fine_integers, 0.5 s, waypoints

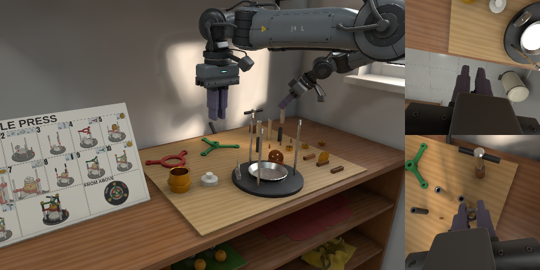R 491 -203 164, 56 32 -77, 50 -86 1, 16. L 210 310 281, 0 1 -100, 0 -100 -1, 13. Base. Camera -401 715 505, 80 -48 -36, -51 -86 -1
49091,-20277,16444,-27041,-7342,-9829,1639,21043,30991,28084,-31359,45,16,1261,0,0,0

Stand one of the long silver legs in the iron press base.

34864,-9510,25778,-26979,-7324,-9867,0,20993,31040,28089,-31346,44,17,1261,1,27,0
